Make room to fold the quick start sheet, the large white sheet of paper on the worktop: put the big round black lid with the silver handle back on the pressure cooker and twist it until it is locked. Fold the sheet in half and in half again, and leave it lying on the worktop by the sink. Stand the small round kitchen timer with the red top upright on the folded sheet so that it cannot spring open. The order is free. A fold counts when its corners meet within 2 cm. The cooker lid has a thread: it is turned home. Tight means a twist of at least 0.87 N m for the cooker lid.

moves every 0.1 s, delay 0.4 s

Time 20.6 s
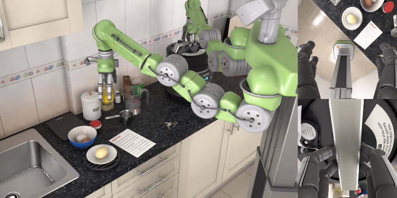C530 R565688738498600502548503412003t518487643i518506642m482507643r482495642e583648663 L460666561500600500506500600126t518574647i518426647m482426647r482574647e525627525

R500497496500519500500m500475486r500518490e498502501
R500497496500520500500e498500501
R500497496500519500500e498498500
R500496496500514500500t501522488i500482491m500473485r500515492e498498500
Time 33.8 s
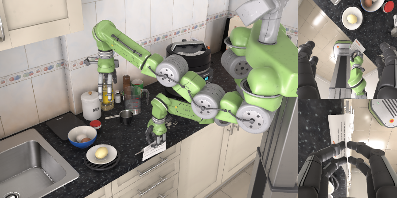C530 R511751578492599509566512426000t518492645i518507644m482507644r482492644e590712584 L460666561500600500506500600126t518574647i518426647m482426647r482574647e525627525

R501499499t500508497r500512495
hold
Ri500488495
Rm500487494
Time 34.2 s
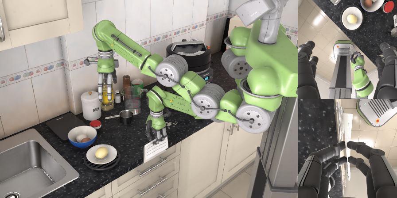C530 R512747576500600500567500426000t518492645i518507645m482508645r482493644e586706584 L460666561500600500506500600126t518574647i518426647m482426647r482574647e525627525

Ri500487494
Rr500512495
hold
R500494500504500503500
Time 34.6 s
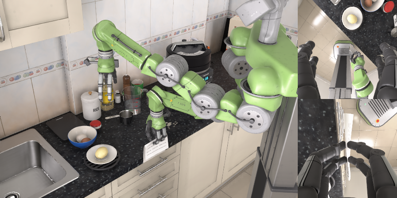C530 R512747576500600500567500426000t518492645i518507645m482508645r482493644e586706584 L460666561500600500506500600126t518574647i518426647m482426647r482574647e525627525

R499487501510500508500t500509496
R499489501512500511500e512502498
R499495501512500511500e514505499
R499500502513500512500
R498503502513500512500
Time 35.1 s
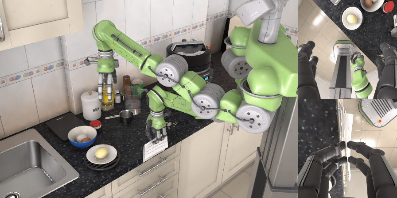C530 R512745577497600504567506426000t518492645i518507645m482508645r482493645e586706584 L460666561500600500506500600126t518574647i518426647m482426647r482574647e525627525

R499505501511500510500
R500508500510500509500
R504516496
R508524492
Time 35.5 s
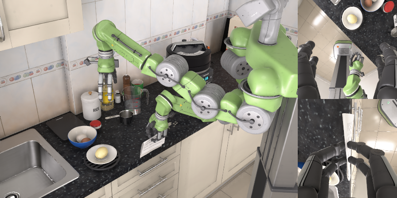C530 R510744579479595524563531429000t518492645i518507645m482508645r482493645e593709583 L460666561500600500506500600126t518574647i518426647m482426647r482574647e525627525

R506528494
R501530499501500501500
R497528504
R494525507502500502500
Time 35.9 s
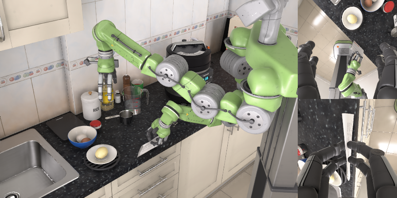C530 R510749578470589534560545434000t518492645i518507645m482508645r482492645e598713584 L460666561500600500506500600126t518574647i518426647m482426647r482574647e525627525

R493522509502500502500
R492520509502499502500
R495514506501499502500
hold
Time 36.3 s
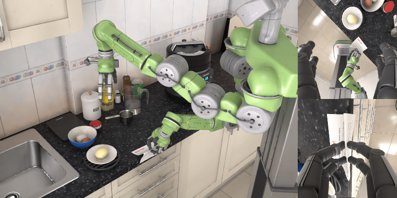C530 R510762579469588535559547434000t518492645i518507645m482508645r482492645e600717585 L460666561500600500506500600126t518574647i518426647m482426647r482574647e525627525

hold
hold
hold
R501500499t500506497i500491496m500490496r500509496
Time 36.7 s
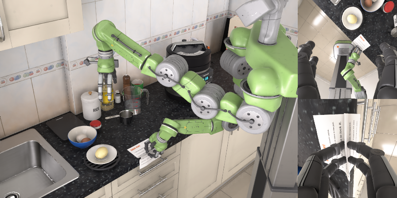C530 R507770582467587537558550436000t518492645i518507645m482508645r482492645e600720585 L460666561500600500506500600126t518574647i518426647m482426647r482574647e525627525

R500501500500500499500t500497499i500502499m500501499r500498499
R499500502499500499500t500488501i500513501m500512501r500488501
R498499503497500498500t500486502i500516502m500515502r500486502
R498499502495500496500r500487502
R498498502493500493500t500495501m500507501
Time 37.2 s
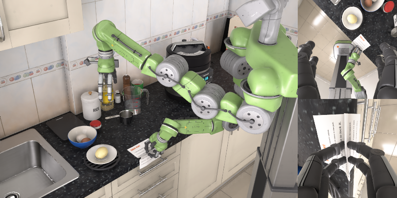C530 R507769582467587537558550436000t518492645i518507645m482508645r482492645e600720585 L460666561500600500506500600126t518574647i518426647m482426647r482574647e525627525

R498497503491500491500t500499500m500502500
R497496504489500490500i500501500r500499500
R496496504489500490500
R496495505489500490500
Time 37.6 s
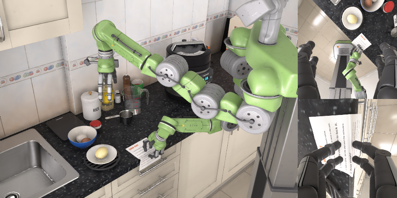C530 R506770583470590533560544433025t518479647i518520646m482520646r482481646e598720585 L460666561500600500506500600126t518574647i518426647m482426647r482574647e525627525

R495494505488500490500
R496494505489500490500
R497494505491500491500
R499497502494500495500
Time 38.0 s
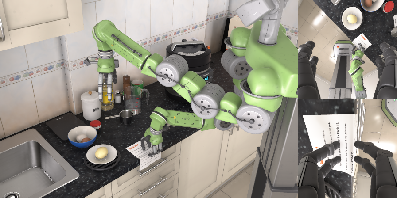C530 R505769585484597518565524428028t518478647i518522646m482522647r482478646e591718584 L460666561500600500506500600126t518574647i518426647m482426647r482574647e525627525

hold
hold
hold
R501499499
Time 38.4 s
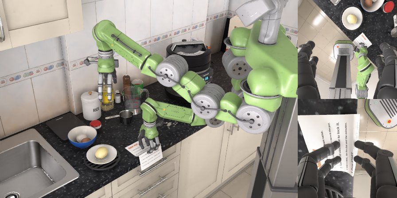C530 R503767587499600502567502426028t518478647i518522646m482522647r482478646e581714585 L460666561500600500506500600126t518574647i518426647m482426647r482574647e525627525

R500499499500500499500t500503500i500498500m500497500r500502500
R500495500495500494500t500504499i500496499m500495499r500504499
R499490502489500490500t500511496i500485495m500485495r500515495
R495494505487500488500t500502500i500498500m500498500r500501500
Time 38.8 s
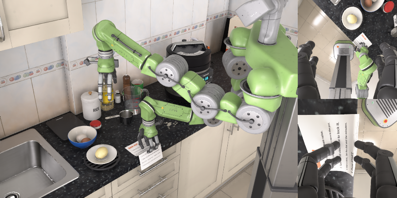C530 R503767587500600500567500426028t518478647i518522646m482522647r482478646e580714586 L460666561500600500506500600126t518574647i518426647m482426647r482574647e525627525

R492500508487500488500t500507498i500491497m500491497r500509497
R493504508488500489500t500495502i500506503m500507503r500494503
R496506505490500491500
R500507502494500495500
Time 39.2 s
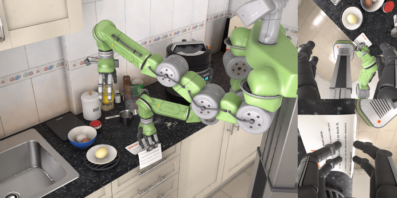C530 R503765587508599492567488426019t518483646i518518645m482517645r482482645e575711587 L460666561500600500506500600126t518574647i518426647m482426647r482574647e525627525

R502506500499501500500
R503504497505500505500m500501500
R505502495510500509500
R508503492513500511500
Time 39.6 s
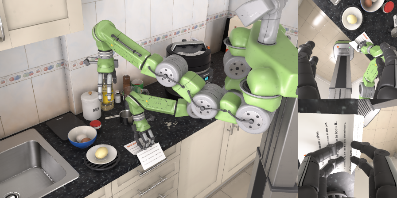C530 R500766590525593474562464431017t518483646i518516646m482516646r482484646e561705592 L460666561500600500506500600126t518574647i518426647m482426647r482574647e525627525

R510503489513500512500t500495501i500503500m500503500r500496500
R511503488513500512500t500494501r500495500
R511504488513500511500r500495500
R509505491513500511500t500496501
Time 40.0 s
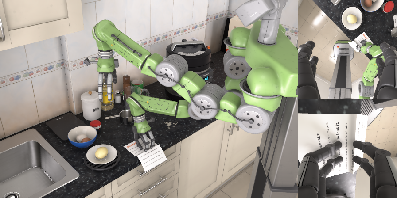C530 R500768590519596479564472429021t518482646i518519647m482519647r482482646e565708591 L460666561500600500506500600126t518574647i518426647m482426647r482574647e525627525

R507505494513500512500
R504505496513500512500r500499501
R503505497512500511500t500501500r500500501
R503505498512500511500r500501501
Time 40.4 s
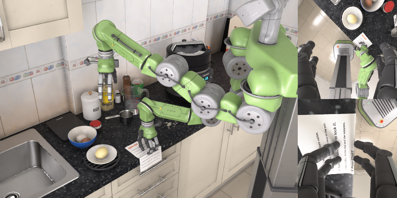C530 R504769586502600499567498426028t518477647i518522647m482522647r482478646e579714586 L460666561500600500506500600126t518574647i518426647m482426647r482574647e525627525

R503505498513500512500t500502500
R502505498513500512500r500501501
R502504499512500511500t500502500
R501503499507500507500r500502501
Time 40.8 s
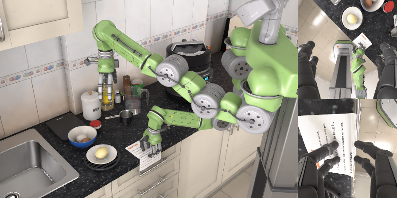C530 R505771585485597518565524428031t518475647i518522647m482522647r482476646e590718584 L460666561500600500506500600126t518574647i518426647m482426647r482574647e525627525

R501501499r500502500
R501500500501500500500
Rt500500499r500503499
hold
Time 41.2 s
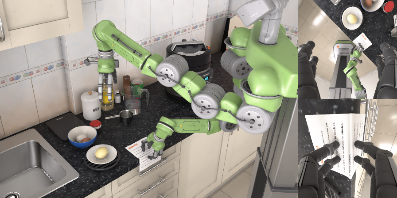C530 R505772585468588535559548435029t518477647i518522647m482522647r482476647e598721585 L460666561500600500506500600126t518574647i518426647m482426647r482574647e525627525

R501500499499500499500r500503499
R502496498496500496500
R503492498492500493500r500504499
R501489500488500490500r500502499
